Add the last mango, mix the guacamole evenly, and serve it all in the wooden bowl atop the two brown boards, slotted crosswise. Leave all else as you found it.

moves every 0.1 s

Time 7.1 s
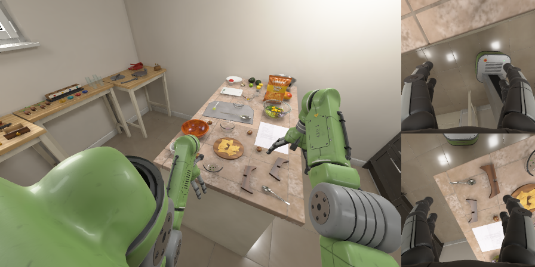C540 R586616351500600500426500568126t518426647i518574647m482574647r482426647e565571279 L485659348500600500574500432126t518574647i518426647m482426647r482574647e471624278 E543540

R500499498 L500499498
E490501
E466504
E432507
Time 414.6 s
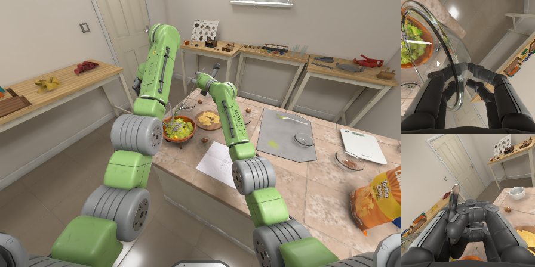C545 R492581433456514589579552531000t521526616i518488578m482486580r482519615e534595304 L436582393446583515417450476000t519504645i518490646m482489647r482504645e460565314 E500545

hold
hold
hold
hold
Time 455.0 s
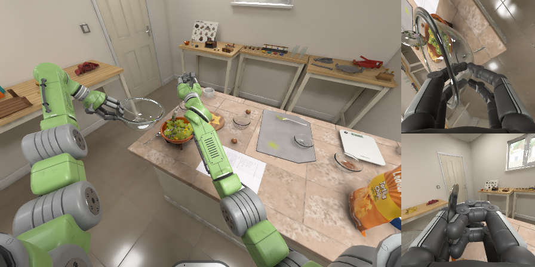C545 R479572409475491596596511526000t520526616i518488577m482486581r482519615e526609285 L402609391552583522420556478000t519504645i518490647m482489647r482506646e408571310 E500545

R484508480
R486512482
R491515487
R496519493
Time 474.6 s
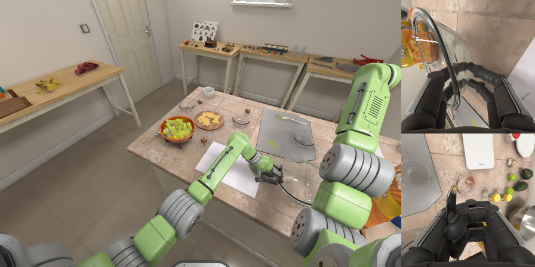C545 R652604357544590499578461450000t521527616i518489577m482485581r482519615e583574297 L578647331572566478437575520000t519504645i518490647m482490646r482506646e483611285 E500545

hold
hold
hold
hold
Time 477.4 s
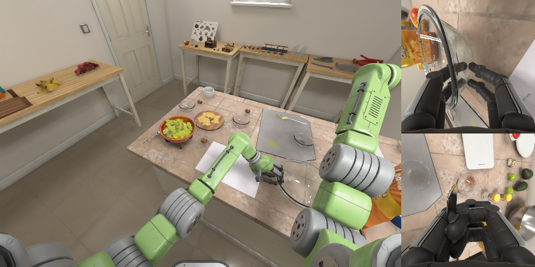C545 R652604357544590499578461450000t521526616i518489577m482485581r482519615e583574297 L578647331571566477436575519004t519507646i518488647m482486648r482507646e484610286 E500545

Lt500501500i500498500m500500499r500504501
Lt500507500i500494499m500496499r500508500
Lt500516500i500489499m500489499r500513500
L499500499t500520500i500485499m500482498r500517500
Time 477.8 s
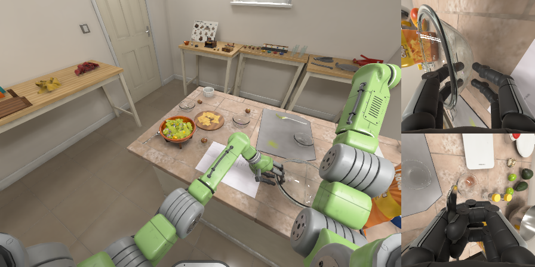C545 R652604357544590499578461450000t521526616i518489577m482485581r482519615e583574297 L578647331571566477437575519022t519518646i518480647m482479647r482517646e484611286 E500545

Li500488500m500486500r500515501
Lm500494500
Lt500502501
Lm500502500r500502500
hold
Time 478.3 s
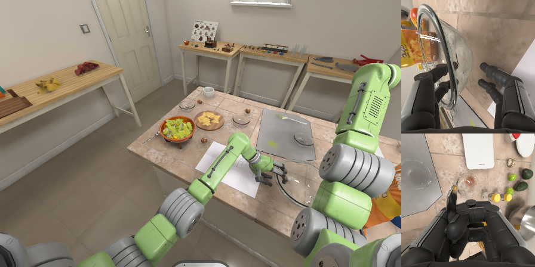C545 R652604357544590499578461450000t521527616i518489577m482485581r482519615e583574297 L578647331571566477437575519042t519529647i518471647m482470646r482529647e484611286 E500545

hold
hold
hold
hold
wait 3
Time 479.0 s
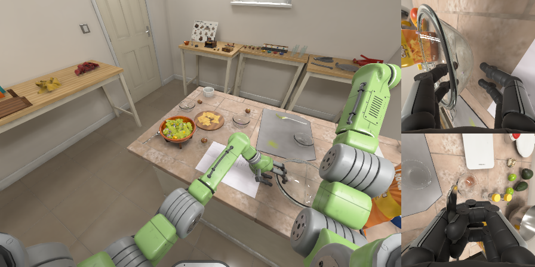C545 R652604357544590499578461450000t521526616i518489577m482485581r482519615e583574297 L578647331571566477437575519042t519529647i518471647m482471646r482529647e484611286 E500545

hold
hold
hold
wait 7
L498500499
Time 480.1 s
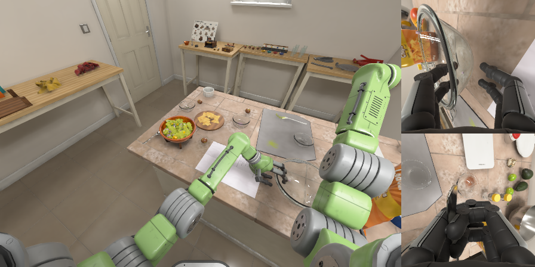C545 R652604357544590499578461450000t521527616i518489577m482485581r482519615e583574297 L578647331571566477437575519042t519529647i518471647m482471646r482529647e484611286 E500545

L498501499
hold
hold
L497495500
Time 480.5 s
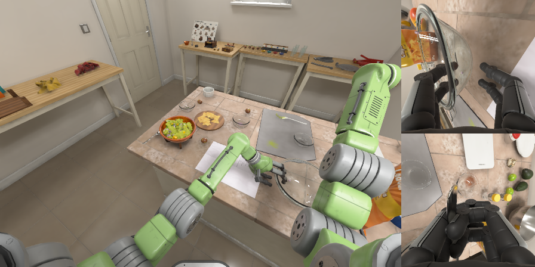C545 R652604357544590499578461450000t521527616i518489577m482485581r482519615e583574297 L578648331571566477437575519042t519529647i518471647m482471646r482529647e484611286 E500545

L494489500
L491482501
L488475502
L485467504
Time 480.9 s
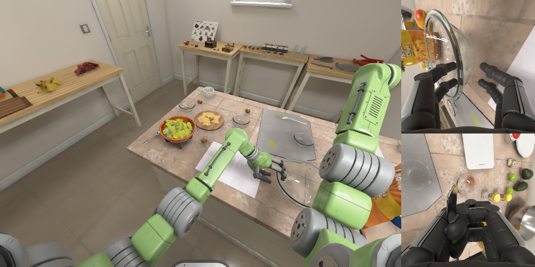C545 R652604357544590499578461450000t521526616i518489577m482485581r482519615e583574297 L575641332572566477437575518042t519529647i518471647m482471646r482529647e482609286 E500545

L483464505
L486468503
L491476501
L495487500
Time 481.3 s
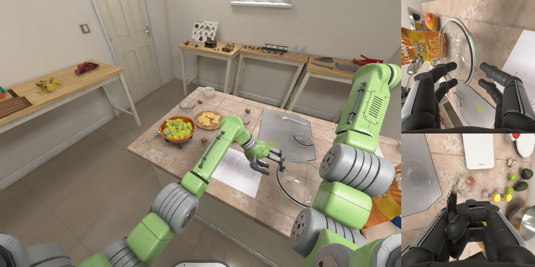C545 R652604357544590499578461450000t521527616i518489577m482485581r482519615e584574297 L569628334572566477437575519042t519529647i518471647m482471646r482529647e480604287 E500545

hold
hold
hold
L499499499 B503500503
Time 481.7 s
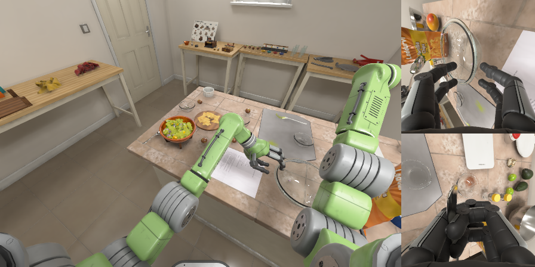C545 R652604357544590499578461450000t521527616i518489577m482485581r482519615e583574297 L569627334571566477437575519042t519529647i518471647m482471646r482529647e480604287 E500545

B511498512
B522496524
B533494536
B540493544
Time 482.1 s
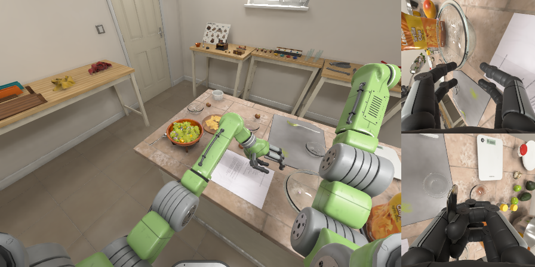C544 R652604358544590500578462450000t521526616i518489577m482485581r482519615e584574296 L569627335571566477437575519042t519529647i518471647m482471646r482529647e481604288 E500545

B544493548
B544493549
B541494545
B533495537
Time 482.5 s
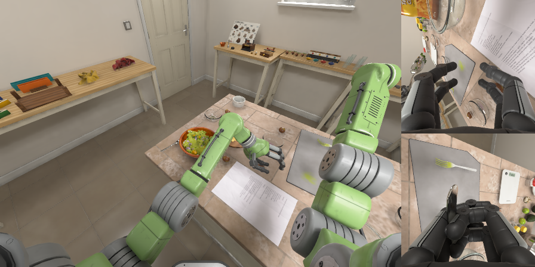C545 R652605357544590499578461450000t521527616i518489577m482485581r482519615e583574292 L569627333572566477437575518042t519529647i518471647m482471646r482529647e480603284 E500545

B523496526
B512498514
hold
hold
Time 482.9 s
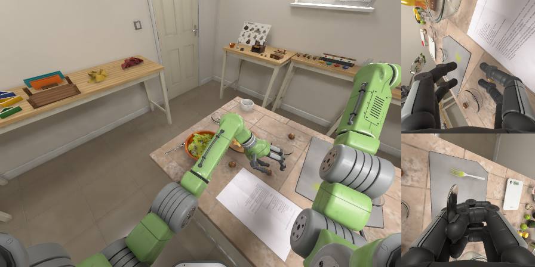C545 R652604356544590499577461450000t521527616i518489577m482485581r482519615e583574295 L569627333571566477437575519042t519529647i518471647m482471646r482529647e480604286 E500545

hold
hold
hold
hold
